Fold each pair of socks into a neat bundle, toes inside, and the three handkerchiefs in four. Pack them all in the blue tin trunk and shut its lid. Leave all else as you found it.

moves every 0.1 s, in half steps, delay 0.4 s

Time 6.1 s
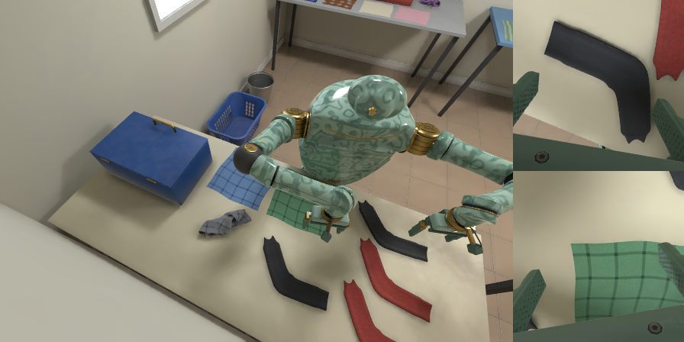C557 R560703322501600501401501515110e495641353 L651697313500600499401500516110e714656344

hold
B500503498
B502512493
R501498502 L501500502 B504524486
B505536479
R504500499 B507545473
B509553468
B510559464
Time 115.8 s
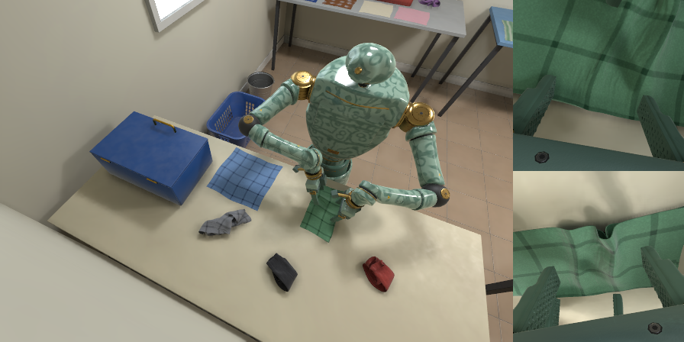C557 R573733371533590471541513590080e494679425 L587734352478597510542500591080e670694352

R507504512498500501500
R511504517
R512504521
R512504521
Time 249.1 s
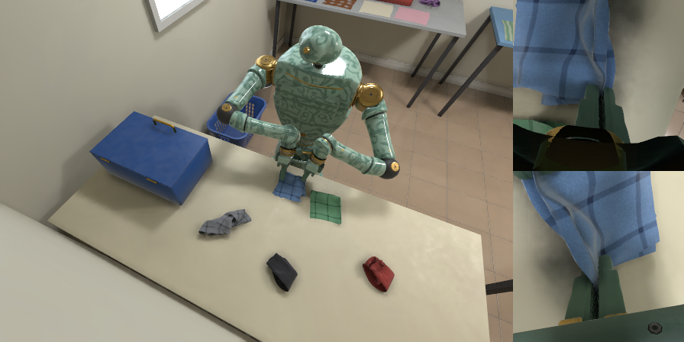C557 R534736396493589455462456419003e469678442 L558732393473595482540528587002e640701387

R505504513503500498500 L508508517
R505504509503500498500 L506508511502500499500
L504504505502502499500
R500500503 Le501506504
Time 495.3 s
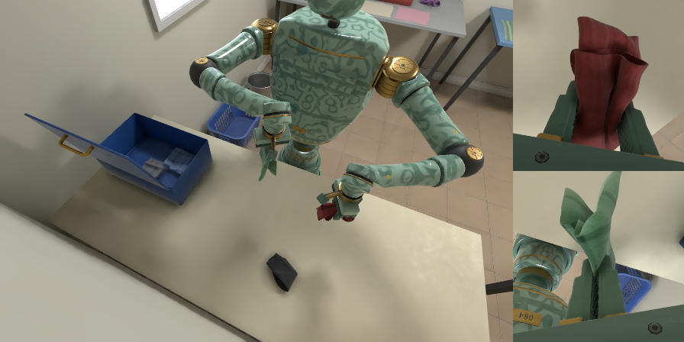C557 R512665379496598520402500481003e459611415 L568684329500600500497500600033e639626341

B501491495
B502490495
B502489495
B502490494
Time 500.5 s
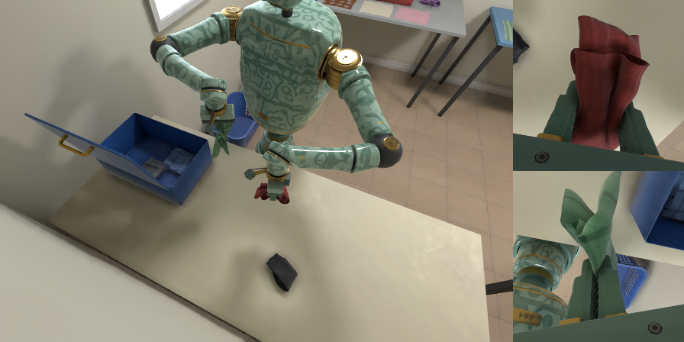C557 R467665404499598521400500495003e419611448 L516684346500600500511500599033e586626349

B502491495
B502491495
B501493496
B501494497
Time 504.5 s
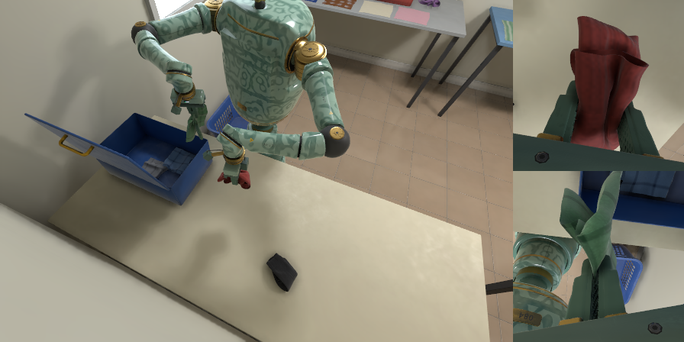C557 R440665424501598521400500504003e397611471 L484684362500600500520500598033e555626357

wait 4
R483498501500504500500
R461498502501508502500
R440498504501512504500
R427500504501514504500
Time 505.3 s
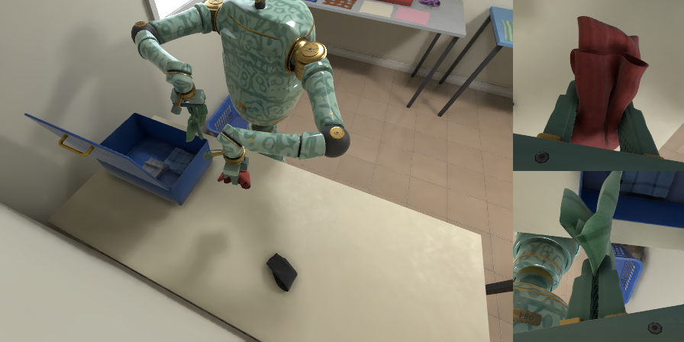C557 R440665424501598521400500504003e397611471 L484684362500600500520500598033e555626357

R422498505501516504500
R424498506501516504500
R427498507502516506500
R428500508502516506500e485504527
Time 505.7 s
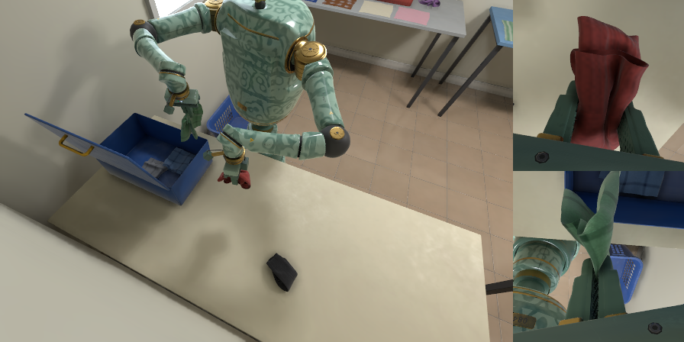C557 R431665424501598521401498511003e394611476 L484684362500600500520500598033e555626357

R429500510502514506500
R430500511501514504500
R429506513501512507500
R427516514502510509500
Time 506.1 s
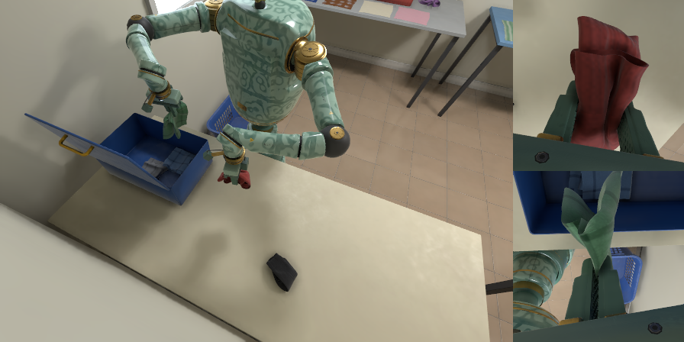C557 R417665425501598522402496521003e391610481 L484684362500600500520500598033e555626357

R427528517502510509500
R430536517502510509500
R432542517502508509500
R435546518502508509500e497540515
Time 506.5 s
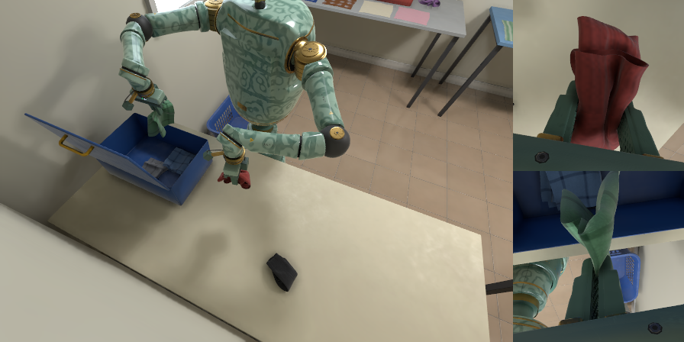C557 R402665428499597523405492530003e388611486 L484684362500600500520500598033e555626357

R442548517501508507500
R448548518502508509500
R454546516502506509500
R461546515502502509500
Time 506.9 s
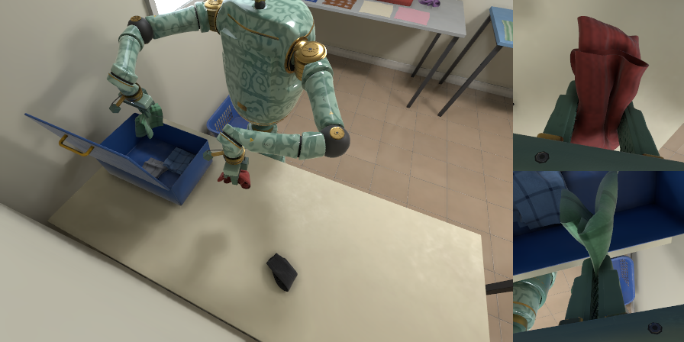C557 R387673431495597525408486536003e387615490 L484684362500600500520500598033e555626357

R467548513502500509500
R468550515503500508500
R470552513503500508500
R474550512502500509500
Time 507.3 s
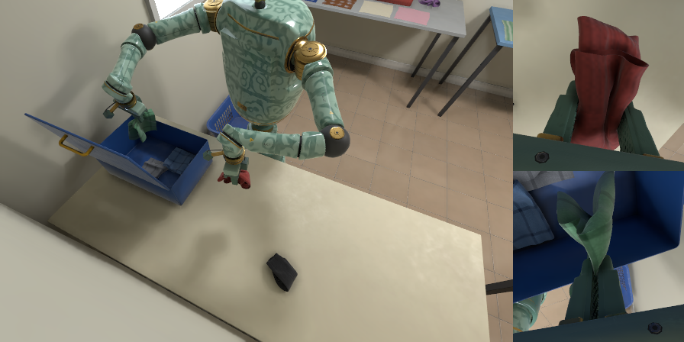C557 R374684435491596527411480541003e387624492 L484684362500600500520500598033e555626357

R479548512502500509500
R482544509503500508500
R485538507502500506500
R489534506502500506500
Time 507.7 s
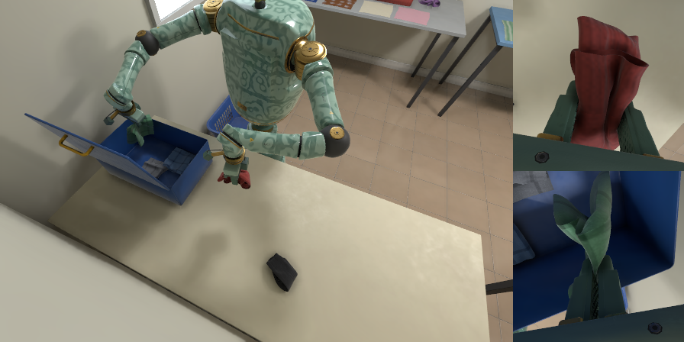C557 R367695438486594530412474540003e388631492 L484684362500600500520500598033e555626357

R492530506501500504500
R491528505501500504500
R492526503
R495524504500500503500
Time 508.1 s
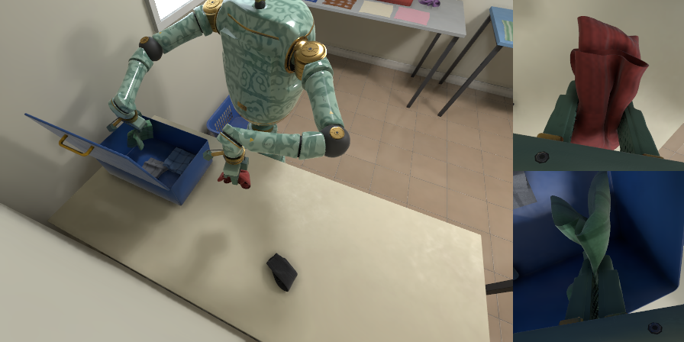C557 R364703440482593532413470540003e390634491 L484684362500600500520500598033e555626357

R498516501500500503500
R500510500
R500504500
hold
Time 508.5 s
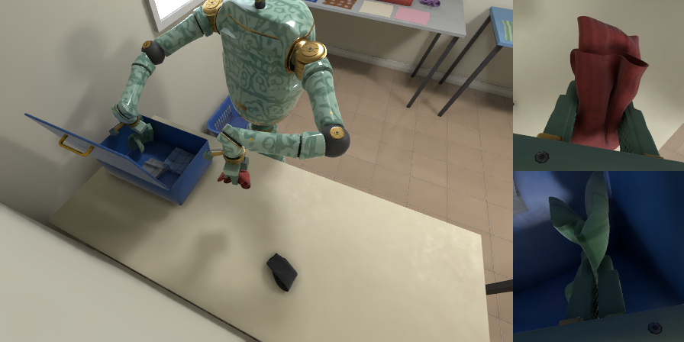C557 R362711441479592533414467540003e392638490 L484684362500600500520500598033e555626357

hold
hold
hold
hold
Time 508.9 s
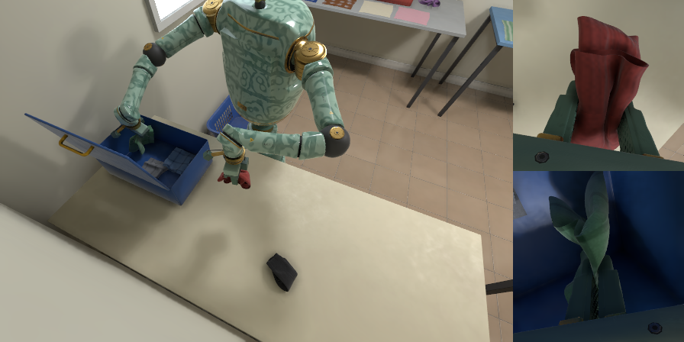C557 R362713441478592533415466539003e392639489 L484684362500600500520500598033e555626357

R506502498
R512506496501500502500
R518510494
R521512491
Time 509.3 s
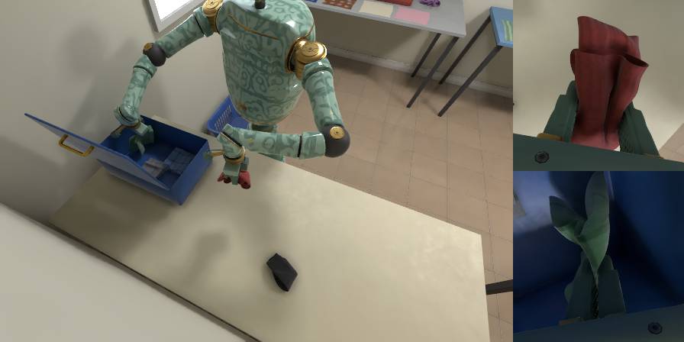C557 R362713441478592533415466540003e392639489 L484684362500600500520500598033e555626357

R525512490501500502500
R525512490
R527514489500500503500
R529516488
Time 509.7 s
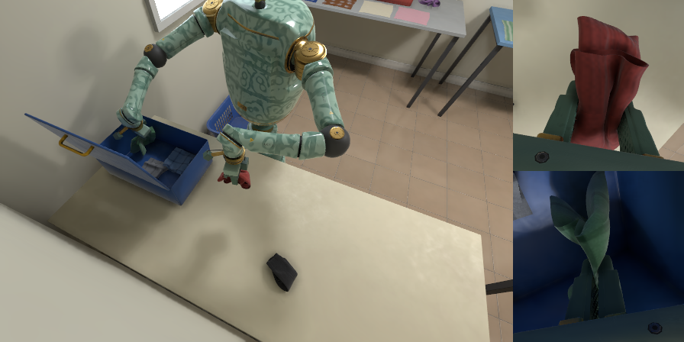C557 R364714440478592533415465539003e393640488 L484684362500600500520500598033e555626357

R529516488
R527516489501500502500
R526516488
R524516489
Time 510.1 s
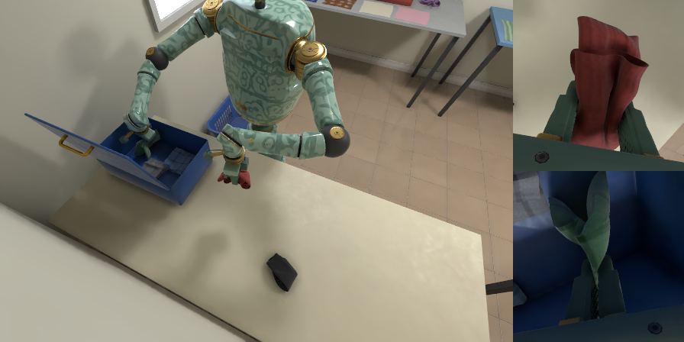C557 R371718437476591534415464539003e395642486 L484684362500600500520500598033e555626357

R524518489
R523520490
R521520491
R518520491
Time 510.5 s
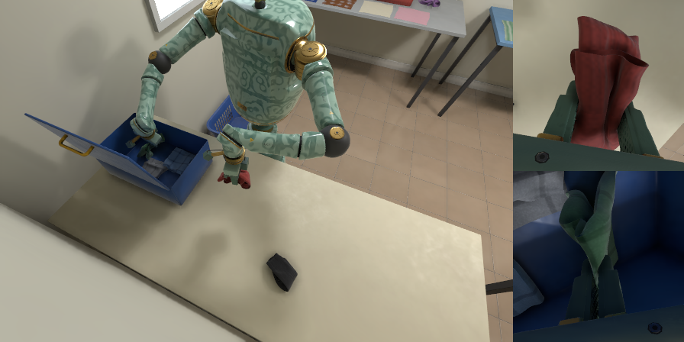C557 R376721434476591534416463539003e398645482 L484684362500600500520500598033e555626357

R515520491
R517522492
R515522493
R515520493
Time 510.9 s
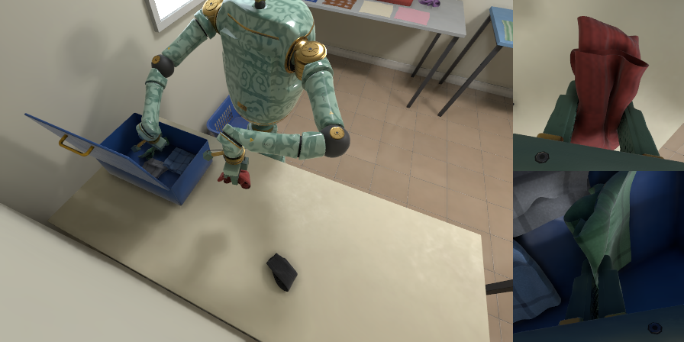C557 R380725433476591534416463539003e401647480 L484684362500600500520500598033e555626357

R512520493
R512520493
R509516495
R506510498
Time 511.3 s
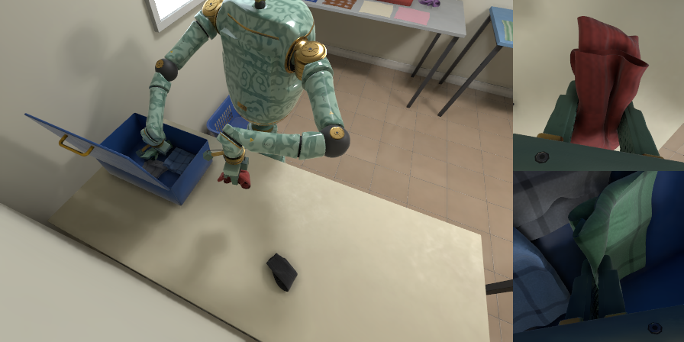C557 R383731431476591534416463539003e405650477 L484684362500600500520500598033e555626357

R503504500
hold
hold
hold
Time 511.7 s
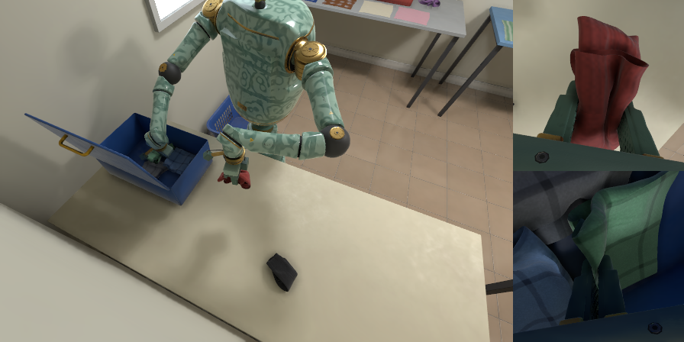C557 R385734430476591534416463539003e408651475 L484684362500600500520500598033e555626357

hold
R502496499501500502525
R503494500
R506490498500500503500
R508490497
R512490496501500502500
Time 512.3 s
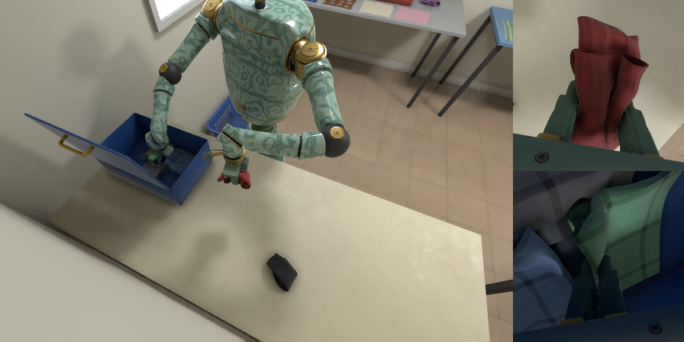C557 R385734429475591534416462539021e409652474 L484684362500600500520500598033e555626357

R516494495
R519496492
R524498492
R525496490
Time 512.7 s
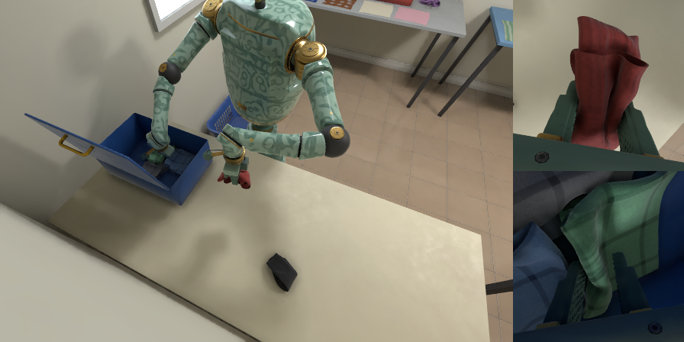C557 R387732429474590535416461538028e408651474 L484684362500600500520500598033e555626357

R523496490
R520492490499500498500
R518486491498502494500
R518470491494500489500
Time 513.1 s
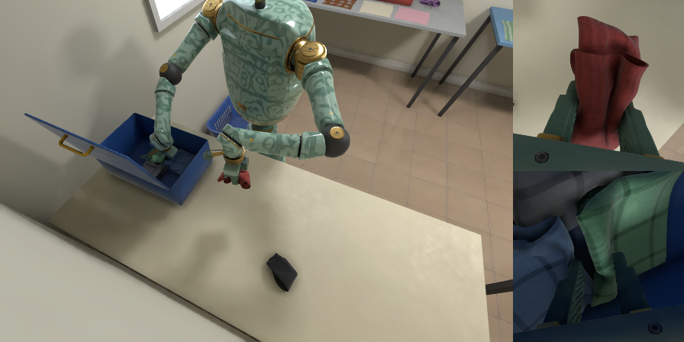C557 R392732427474590535416461538028e410651473 L484684362500600500520500598033e555626357

R514454492493500485500
R506446498493498485500e460470521
R497442502492494486500
R486436508491492485500
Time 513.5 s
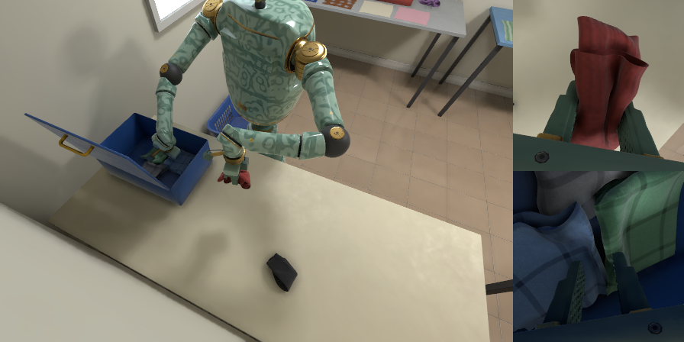C557 R395730425477591534415464539028e410651472 L484684362500600500520500598033e555626357

R477430513491492485500
R472430517491492485500
R471432518491490485500
R469432519492484486500
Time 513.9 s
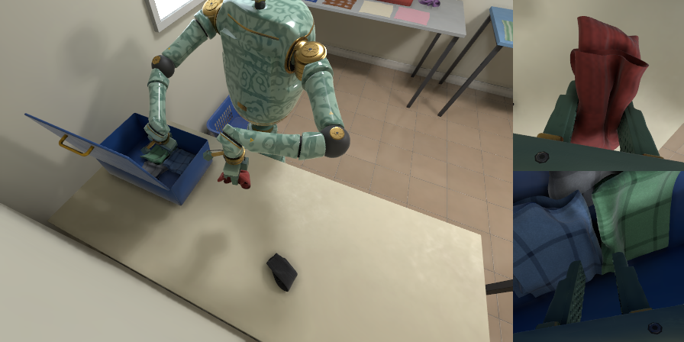C557 R396718424485595527411475538028e402645477 L484684361500600500520500598033e555626357

R472436522491478489500
R474438525491474492500
R475440530489472493500
R476440534489472493500
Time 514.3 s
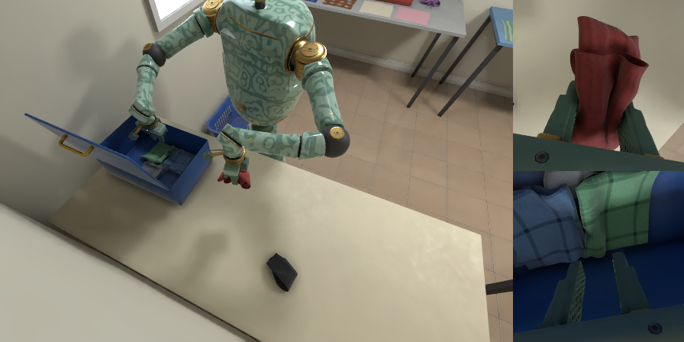C557 R389702428495598518406489531028e391637489 L484684362500600500520500598033e555626357

R477446536491472492500
R481458530492476493500
R487470523495484497500
R494484512499492498500
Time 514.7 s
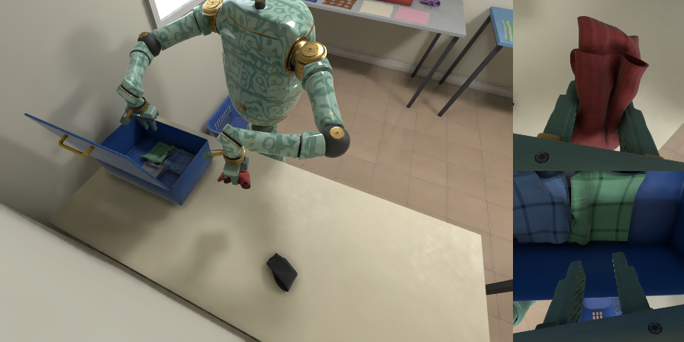C557 R384690433497599510401496515028e387633498 L484684362500600500520500598033e555626357

hold
hold
hold
hold
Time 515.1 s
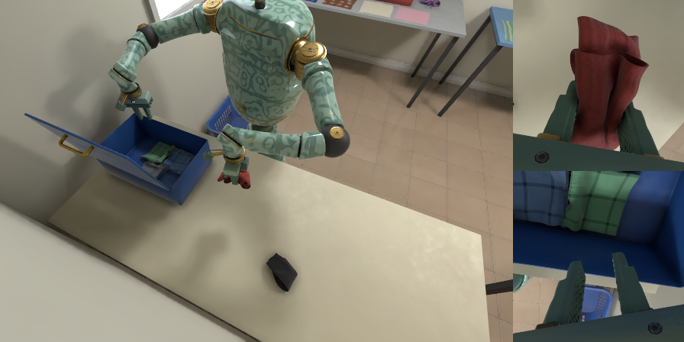C557 R381682439500600505400500500028e384629508 L484684362500600500520500598033e555626357

R500498500
Re498504501 L500498500e500504497
R501498502e496508501 Le500506497
R501498502e494510502 L501498502e501510494
Re493510501 L501496502e501512494
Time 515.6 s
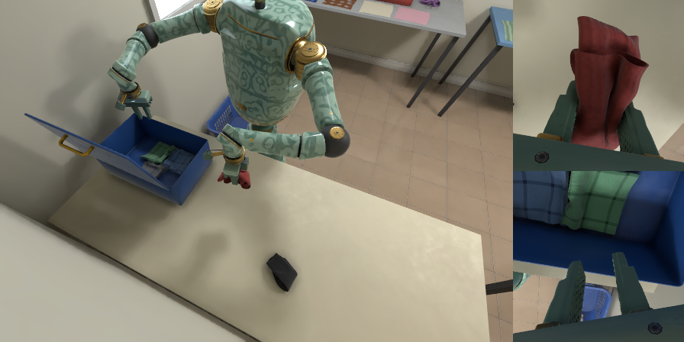C557 R380682439500600505400500500028e384629508 L484684362500600500520500598033e555626357

Re490512500 Le499516493
Re490514500 Le499516493
Re490516500 L500498500e499518493
Re489514499 Le498518491
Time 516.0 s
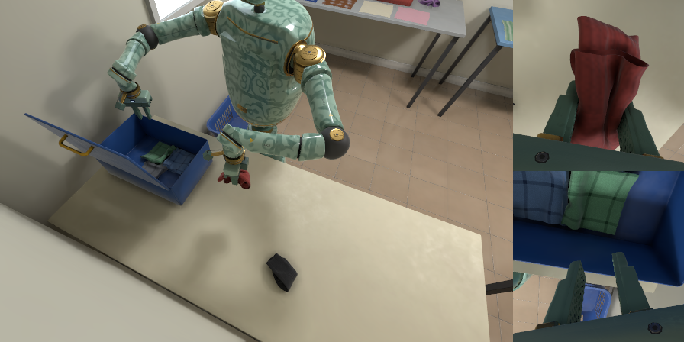C557 R381682439500600505400500500028e383631508 L484684362500600500520500598033e555628356

R501498502e489516499 Le498522491
Re489516499 Le498522491
Re489514499 Le498520491
Re489514499 Le495520491
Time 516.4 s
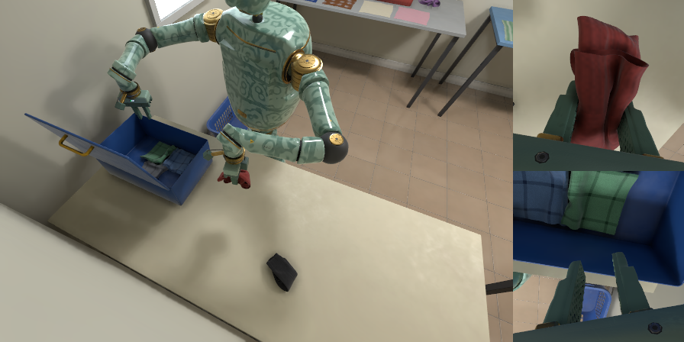C557 R380682439500600505400500500028e381633508 L484684362500600500520500598033e555630355

Re489516499 Le495520491
R501500502e489516496 Le495520491
Re489516496 Le495520491
Re490514497 Le495520491
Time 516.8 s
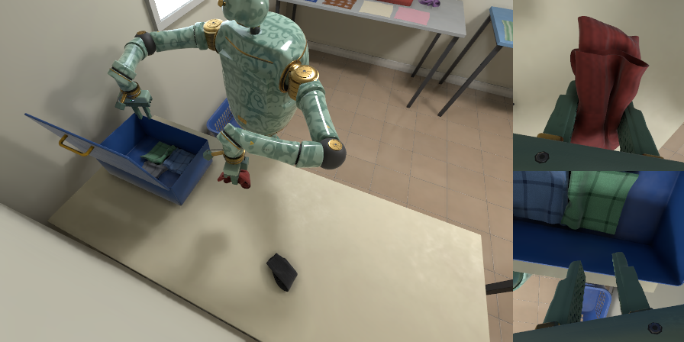C557 R380682439500600505400500500028e379637507 L484684362500600500520500598033e555635353

Re492512496 Le495518494
Re493510498 Le495514494
R503500500 L501500502
Re496506498 Le498508497
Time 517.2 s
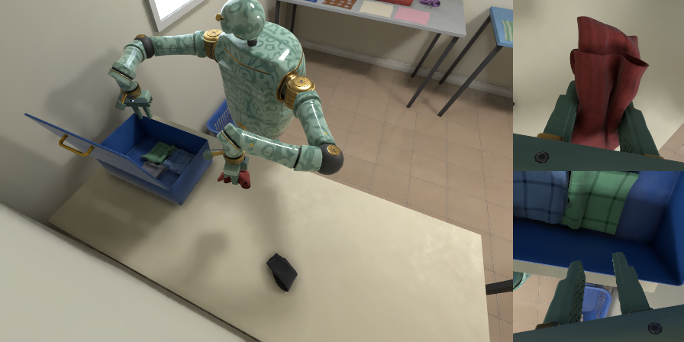C557 R380682439500600505400500500028e376640507 L484684362500600500520500598033e554639352

R500500500 L500500500
hold
hold
hold
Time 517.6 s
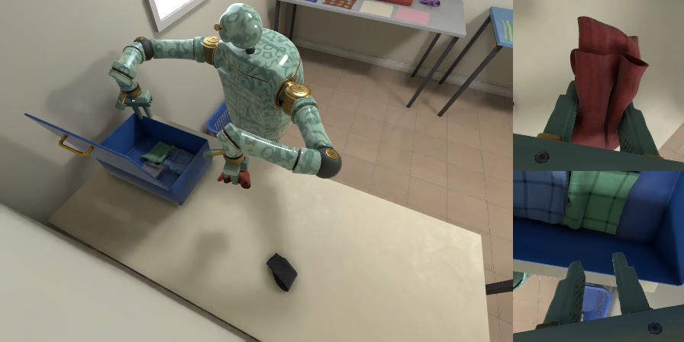C557 R381682439500600505400500500028e375642506 L483683362500600500520501598033e553642350

hold
hold
R498498504500498500500 L485498507500494500500
R496496508497494500500 L468494515500486500500
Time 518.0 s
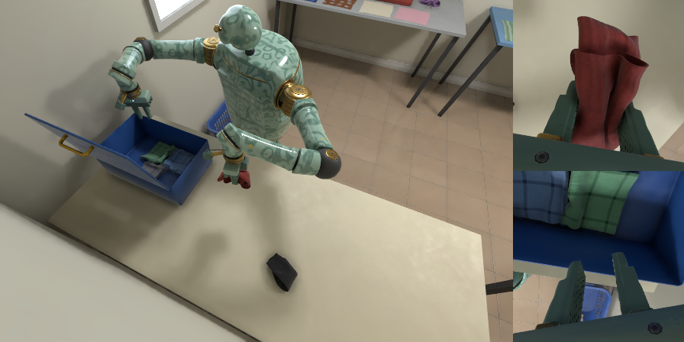C557 R380682439500600505400500500028e375642506 L484684362500600500520500598033e553643350

R493492513497490500500 L449490522498478501500
R491492515497486500500 L437490526498472501500
R491490515497486500500 L433490527498470501500
R491490515497486500500 L433490527498470501500
R492490516497486500500 L431492529498470501500
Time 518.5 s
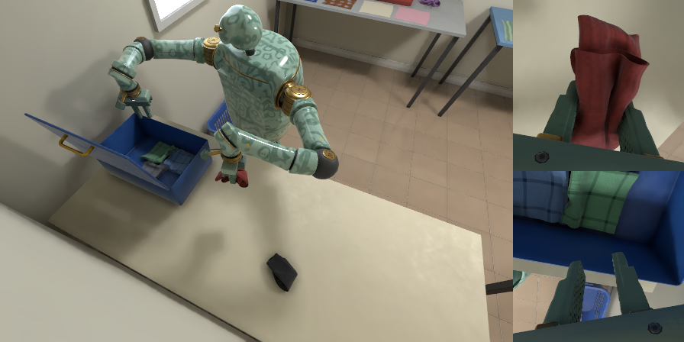C557 R380682440500600504400500497028e375643508 L479683363500600500513500599033e547641349

R492490516497486500500 L433494527498470501500
R491492515497486500500 L433496527500470503500
R491492515499484498500 L431496526498470504500
R492490516499484498500 L433498524498470504500e431492519
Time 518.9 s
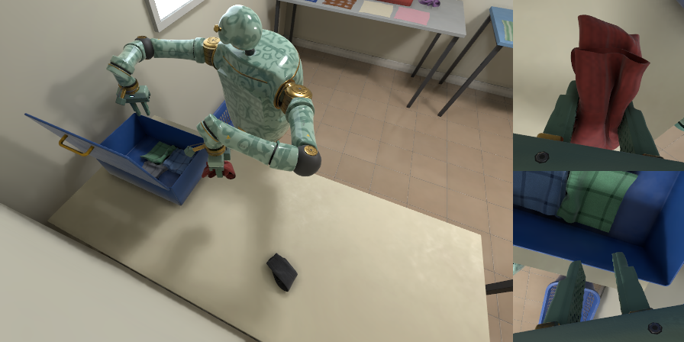C557 R378680442500600503401500488028e375643511 L467681368500600498494502600033e535637349

R492490516500484500500 L430500524500468503500e435494520
R490492516500482500500 L428502525500468503500e431494526
R490492516500480500500 L426502525498468504500
R491492517500480500500 L424504526498470504500
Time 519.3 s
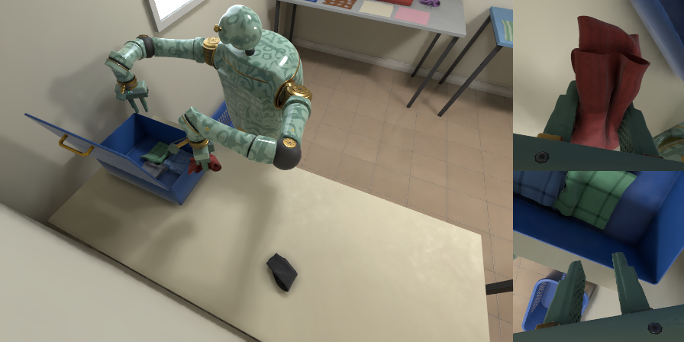C557 R376678445500600501403500477028e375643514 L452680374499600497472502596033e520633352

R492492519500482500500e502492519 L424504523498470504500
R491492517500482500500 L427506524500468503500
R492492516500482500500 L432508523500468503500
R493492513500480500500 L435510520498468504500
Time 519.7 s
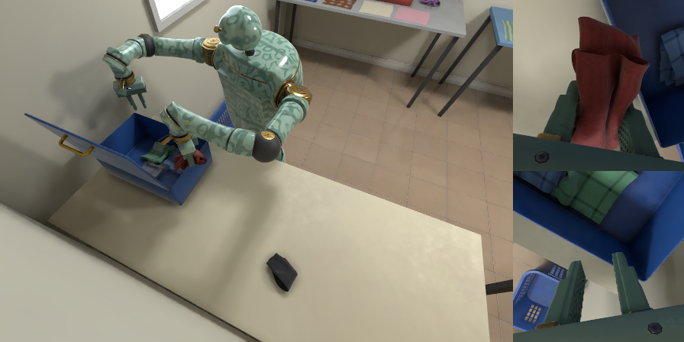C557 R374676448500600500407500464028e375644517 L437681379498600496451502587033e505631358

R493492513500480500500e503486513 L441512518498470504500
R493494511500482500500 L446516519500474503500
R495492509498486501500 L452522517500478503500
R495494509500486500500 L455536514500480503500
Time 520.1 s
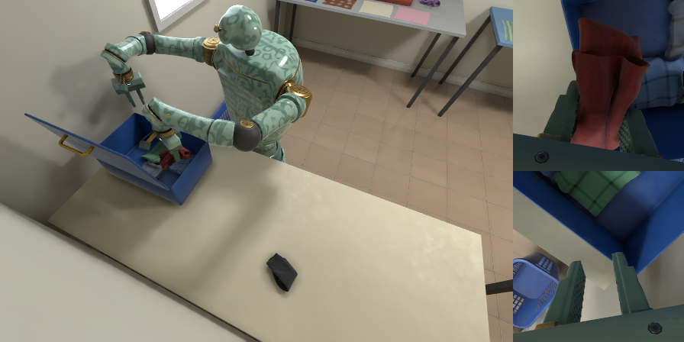C557 R372675452501600500413501450028e375643521 L419682385498600495430502571033e488630370

R495494509500486500500 L458548515500484503500
R495496506500486500500 L463558514500484503500
R497496505501488502500 L467562513500484503500
R498496504501488502500e501494504 L476562508501486502500
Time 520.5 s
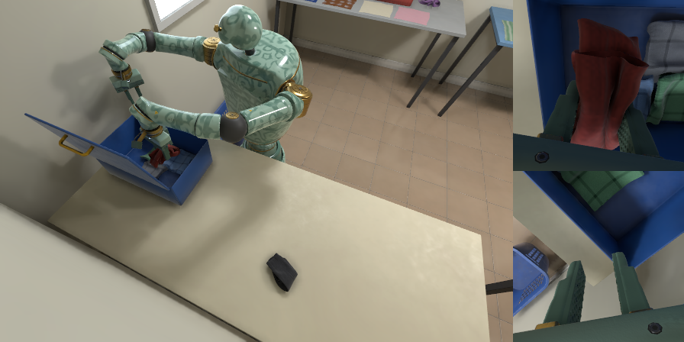C557 R370673455500600500420500440028e375641523 L408686389498600494418501557033e479633379

R501498502500488500500 L484560505501488502500
R501498502500490500500 L491556502
R501498502500494500500 L497550502498498501500
R501498502500496500500 L498546501
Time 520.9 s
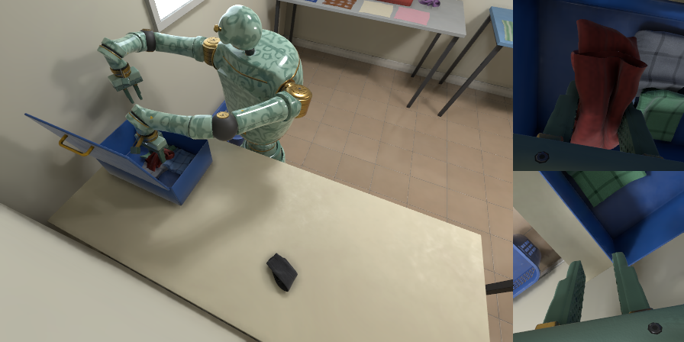C557 R369673456500600500426500433028e376642524 L401697391497600494412501547033e474639384

R503500500500494500500 L498546501
R502500499500494500500 L498546501
R500500500500494500500 L498544501
R501498502500496500500 L500544500
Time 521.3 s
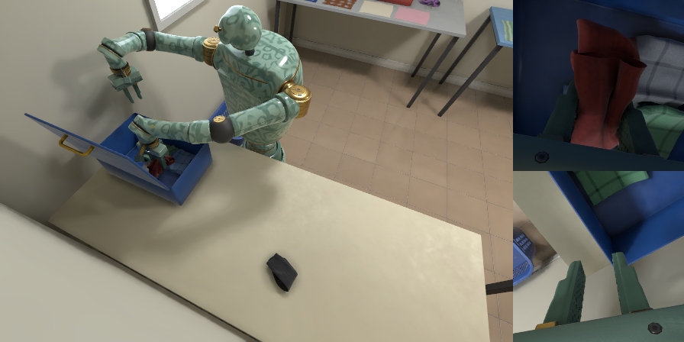C557 R369672456500600500431500428028e376641524 L398710392497600494409500542033e471648388

R501498502500496500500 L501542502
R501498502500496500500 L501532502
L501522502
hold
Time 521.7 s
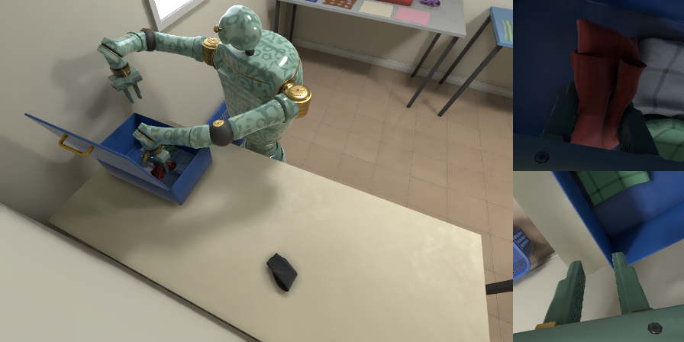C557 R369672456500600500434500425028e376641524 L398719392497600494409500542033e470653389

hold
R502500499
hold
hold
